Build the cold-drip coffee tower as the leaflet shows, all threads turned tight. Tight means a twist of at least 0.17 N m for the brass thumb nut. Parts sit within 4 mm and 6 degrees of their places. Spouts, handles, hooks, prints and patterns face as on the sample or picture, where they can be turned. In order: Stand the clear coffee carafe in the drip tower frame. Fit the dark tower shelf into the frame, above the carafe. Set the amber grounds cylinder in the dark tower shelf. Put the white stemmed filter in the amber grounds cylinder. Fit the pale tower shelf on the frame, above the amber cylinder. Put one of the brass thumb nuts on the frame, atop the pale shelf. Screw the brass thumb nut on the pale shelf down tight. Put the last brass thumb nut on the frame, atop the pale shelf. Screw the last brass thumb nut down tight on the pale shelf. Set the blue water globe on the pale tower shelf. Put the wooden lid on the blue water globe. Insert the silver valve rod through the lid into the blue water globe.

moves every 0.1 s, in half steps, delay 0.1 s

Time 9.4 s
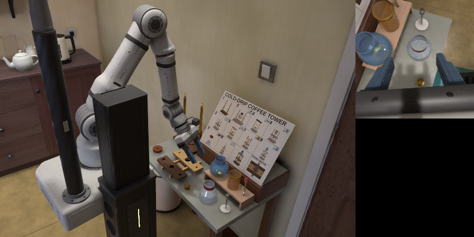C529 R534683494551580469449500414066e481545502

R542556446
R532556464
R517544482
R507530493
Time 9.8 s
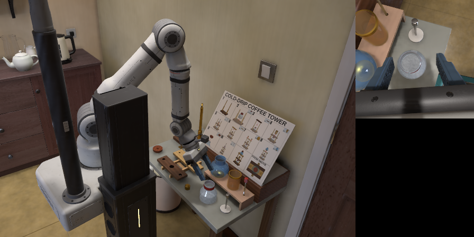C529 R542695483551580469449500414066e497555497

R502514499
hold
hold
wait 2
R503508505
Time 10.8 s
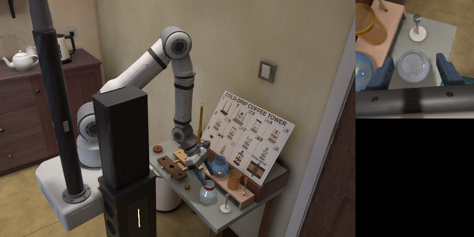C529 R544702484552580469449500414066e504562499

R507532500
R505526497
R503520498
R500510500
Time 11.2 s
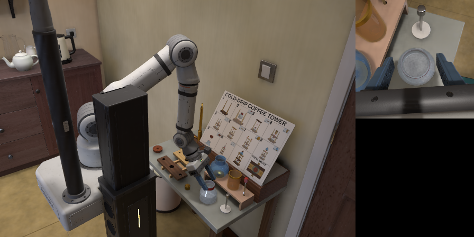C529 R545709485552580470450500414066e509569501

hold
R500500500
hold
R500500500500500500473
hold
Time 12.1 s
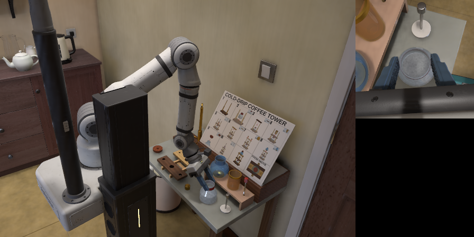C529 R545710485552580470450500413045e510570501

R500498500
R500488500
R497474502
R487458513
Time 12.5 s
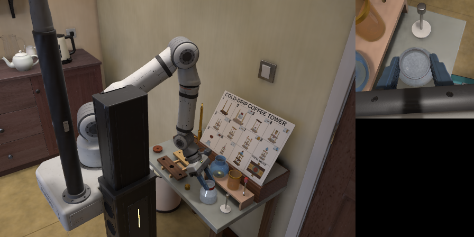C529 R546710485552580470450500413045e509570501

R476446527500498500500
R461450548500492500500
R451462569500484500500
R449474588500474500500
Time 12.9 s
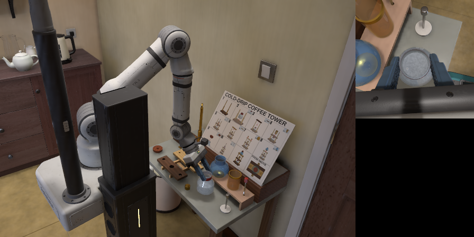C529 R540700491553580471452500412045e500560504

R451482599500466500500
R453488602500464500500
R454490604500464500500
R455492606500462500500
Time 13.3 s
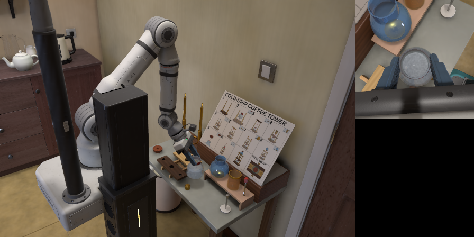C529 R530695511558580484473500404045e488556516

R457494605500462500500
R461494607501462502500
R463494610503462501500
R469494612502462499500
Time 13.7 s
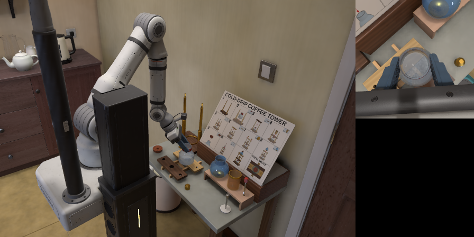C529 R519694537560580502504500400045e475554528

R474494613500462500500
R487494614500462500500
R499494616501464502500
R518494611501464502500
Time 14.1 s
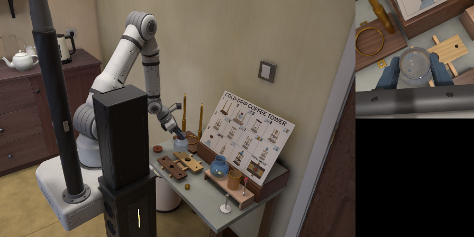C529 R514693558558580516528499404045e470555532

R535496605500464500500
R548502600502464499500
R556508593502468499500
R550522572500480500500
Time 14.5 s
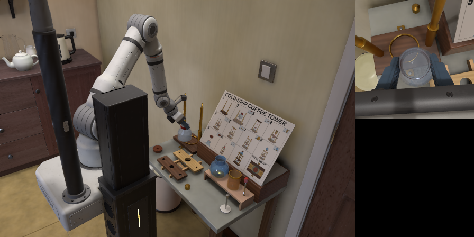C529 R521692584551580533555500416045e473560536

R537532552500490500500
R521534527
R510528508
R503514501
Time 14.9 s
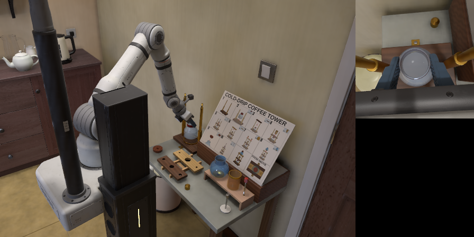C529 R527698593548580536561499420045e477566540

hold
R500500500
hold
hold
R502502499
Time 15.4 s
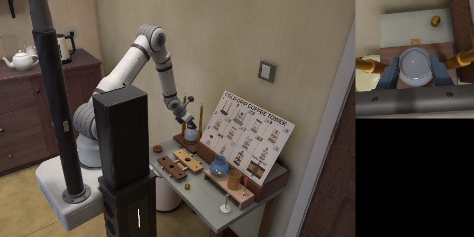C529 R528700593548580536560500420045e478568541

R502506499
R503508501
R503510501
R500510500
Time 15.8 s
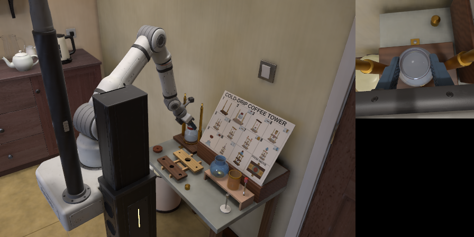C529 R528702593548580536560500420045e479569542

R500508500
R500508500
R500510500
R500508500
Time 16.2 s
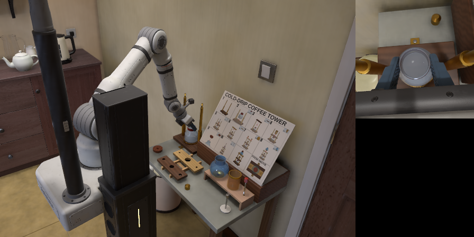C529 R528704593548580536560499420045e479571543

R500506500
R500504500
hold
hold
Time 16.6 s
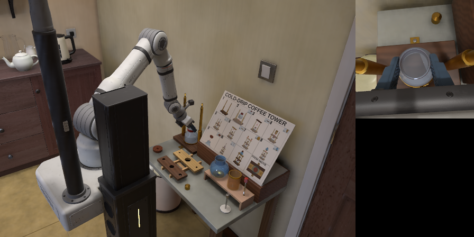C529 R528705594548580536560500420045e480572543

R500502500500500500515
hold
hold
R500500500
hold
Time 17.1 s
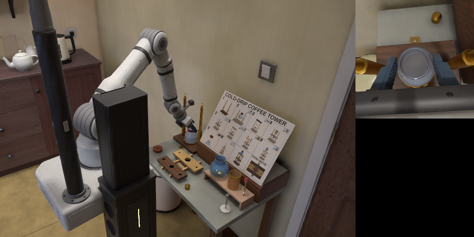C529 R528706594548580536560500420059e480572543

hold
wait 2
R499488498500500500518
R495476496
R491460494
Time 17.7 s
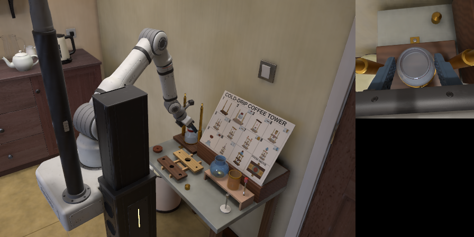C529 R528705593548580536560500420060e480572543

R486448485502506499500
R476450465502526496500
R466464441502548496500
R456484422501566494500
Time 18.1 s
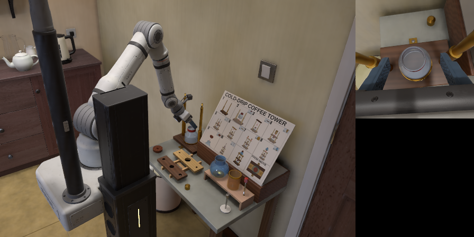C529 R524694588554579531550500413078e472561539

R453502407502576492500
R456522400501580490500
R458536399498582489500
R454542404496582490500
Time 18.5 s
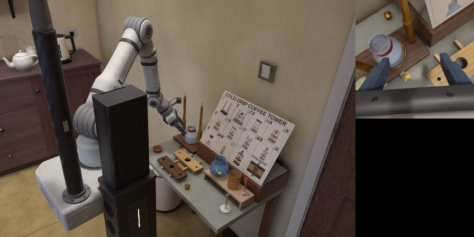C529 R516695571566575503504501400078e465562543

R444544410495582492500
R435544415495582492500
R431546423494580494500
R438548439495564496500
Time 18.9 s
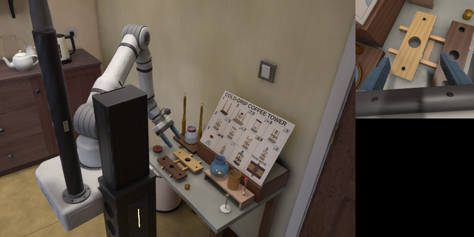C529 R504704551560571463446501416078e462571552

R452548457496546498500
R469542477497524499500
R486530492
R497516499500502500500
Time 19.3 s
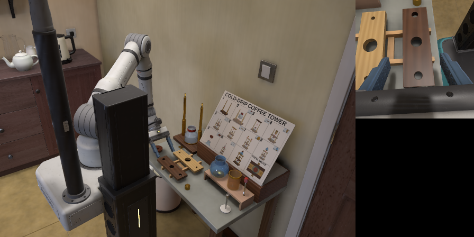C529 R494713542544568442421500439078e462582559

hold
R500500500
hold
hold
R498508501
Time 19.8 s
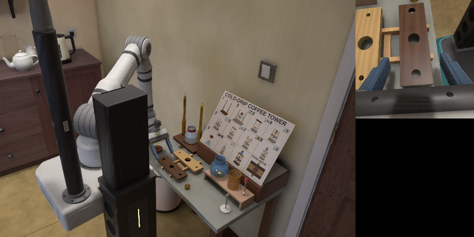C529 R494715542544568442420500440078e462584560

R498516504
R497524507
R497530507
R496530505
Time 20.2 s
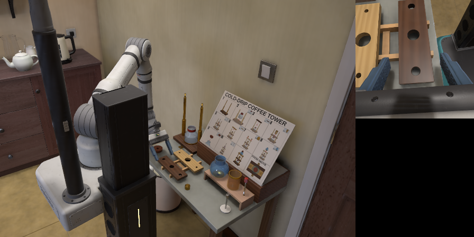C529 R493718542544568442420500440078e462586561

R496526505
R498522504
R498518501
hold
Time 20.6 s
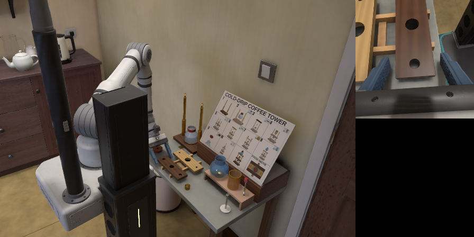C529 R492725543544568442420500440078e462593564

hold
R501500502
hold
R500500500500500500474
hold
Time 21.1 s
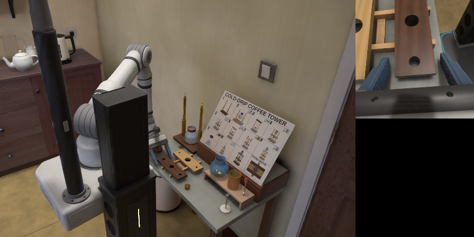C529 R492726544544568442420500440078e462593564

hold
hold
hold
hold
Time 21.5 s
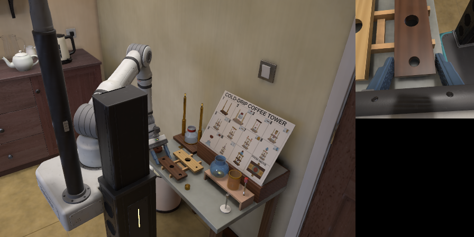C529 R492726543544568442420500440058e462593564

R500498500
R500488500
R501476502
R504458510
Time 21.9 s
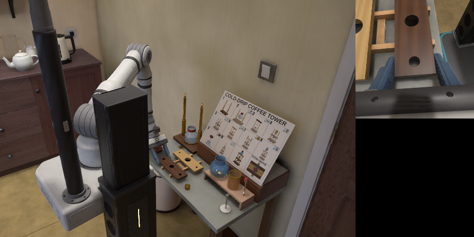C529 R492724544544569442420500440058e462591563

R509442518
R515428535
R522420550
R527420558
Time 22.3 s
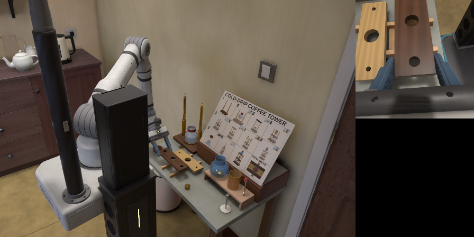C529 R494713548544569442420500440058e461583560

R529422562
R528422563
R526422564
R528422563
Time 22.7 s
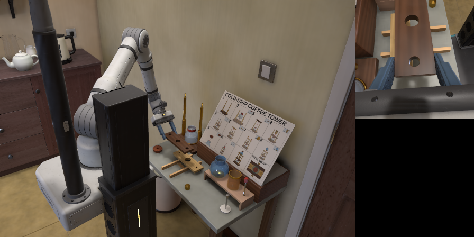C529 R501694563544569442420500440058e460571553

R528422563
R525420562
R524418561
R523418559
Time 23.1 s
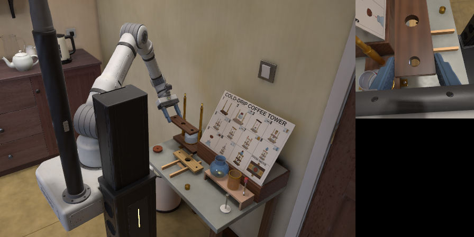C529 R506678575544568442420500440058e459568551

R523420559
R525422562
R525426567
R527442570
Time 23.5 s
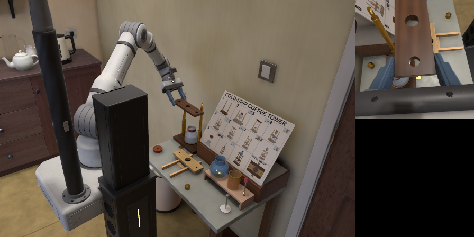C529 R511659590544568442420500440058e459568551

R527460570
R525484560
R519504545
R510516524
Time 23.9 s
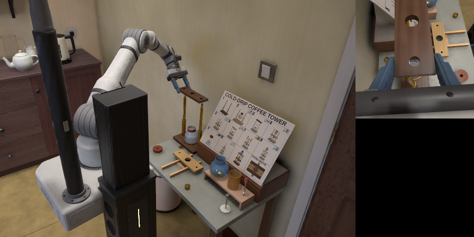C529 R516652602544568441420500440058e461576556

R504520510
R500512500
hold
R500500500
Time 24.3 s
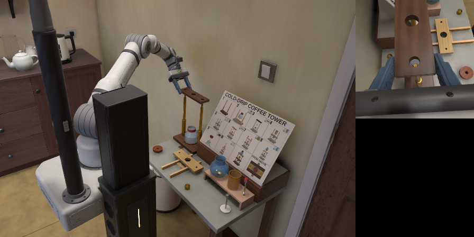C529 R518655606544568441420500440058e462581558

hold
hold
R500502500
R500506500
R500510500
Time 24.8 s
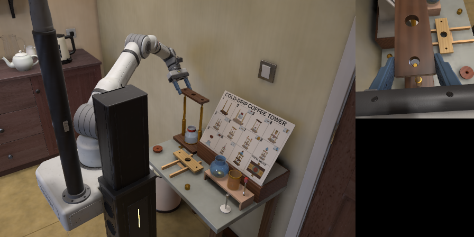C529 R518656606544568442420500440058e462581558

R500510500
R500510500
R500510500
R500508500
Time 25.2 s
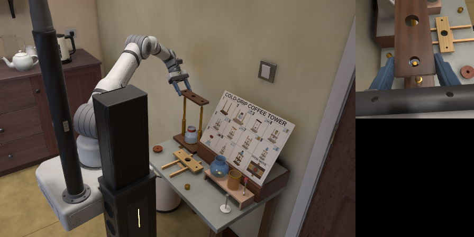C529 R518658606544568442420500440058e462582559

R500508500
R500510500
R499510498
R499510498
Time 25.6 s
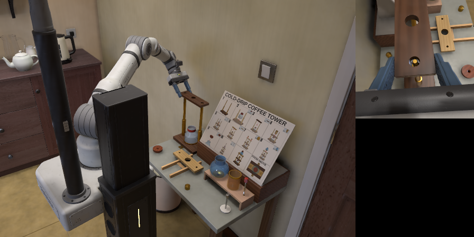C529 R518660606544568442420500440058e463583560

R500510500
R500510500
R500510500
R500508500
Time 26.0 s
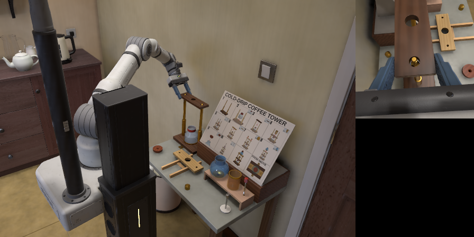C529 R518663606544568442420500440058e463585560

R500508500
R500508500
R500508500
R500506500
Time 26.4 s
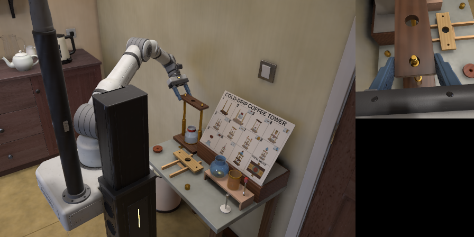C529 R518665606544568442420500440058e463586560

hold
hold
hold
R500506500
R500516500
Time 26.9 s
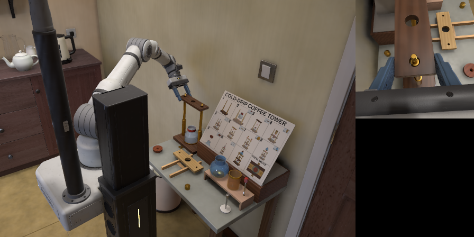C529 R518666606544568442420500440058e463586561

R500532500
R500544500
R500556500
R500562500
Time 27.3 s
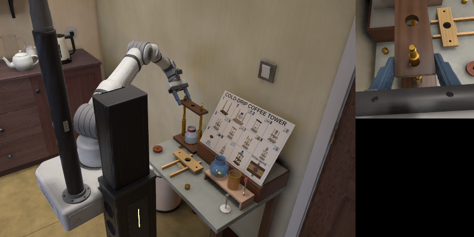C529 R518673606544568442420500440058e464590562

R500564500
R500564500500498500500
R499564498
R498560501
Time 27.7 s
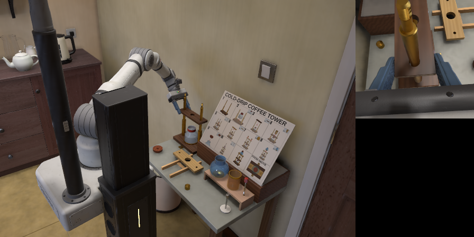C529 R518687606544568442420500440058e465598565

R500546500
R500534500
R500524500
R500516500
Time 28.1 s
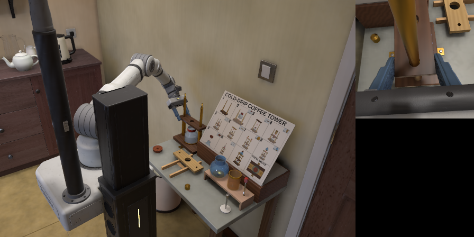C529 R518698606544568442420500439058e465606567

hold
hold
hold
R500500500500500500516
hold
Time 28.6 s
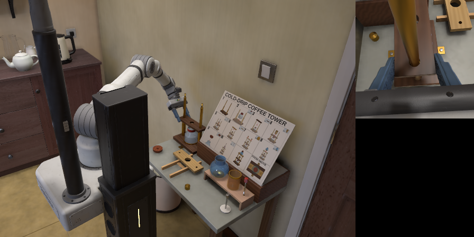C529 R518699606544568442420500440058e465607567

hold
hold
hold
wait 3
R494492506500500500503
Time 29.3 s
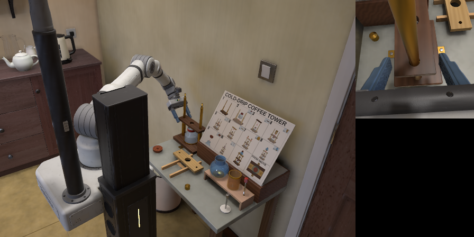C529 R518699606544568442420500439074e465607567

R488482515
R479468527
R474460533
R466458521
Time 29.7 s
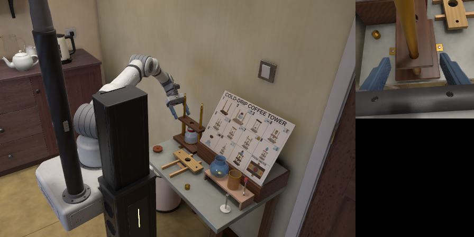C529 R514694610544568442420500440077e463606568

R460464499
R449472471
R443480446501498502500
R455484424504494502500
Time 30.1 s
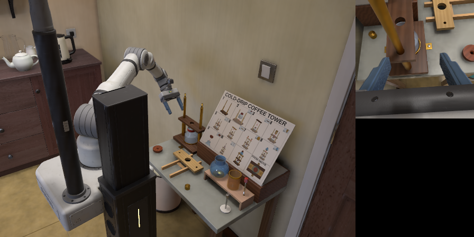C529 R505687608545568442421500439077e458598567

R478488412505490504500
R506492404506488506500
R528496402506486506500
R543498402504484507500
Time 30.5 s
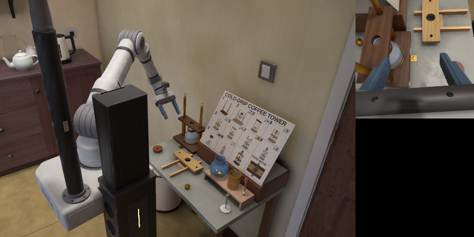C529 R502685589547572449426501433077e456577558

R552498406504484507500
R558498412506484506500
R561498412506484506500
R562498414504484507500
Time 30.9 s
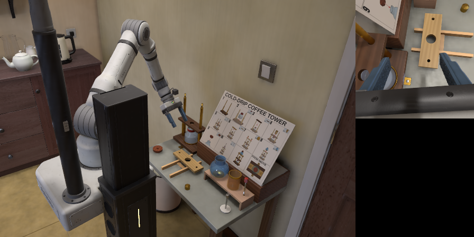C529 R514685569550576458435501424077e462564546

R565500415504484507500
R566500416504484507500
R566500416504484507500
R563500416504484507500
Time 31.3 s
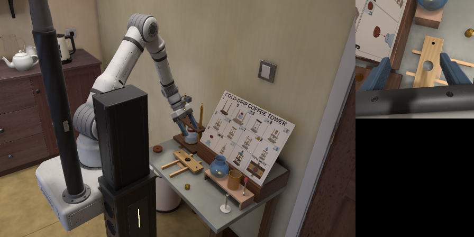C529 R528685550550580467445500417077e471557534

R563500416503484505500
R566500416503484505500
R566502416503484505500
R565504415503486505500
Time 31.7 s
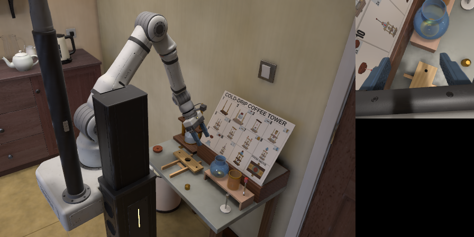C529 R542685532549583475455500410077e481553521

R566502416502490503500
R566502416
R566504414
R566506414
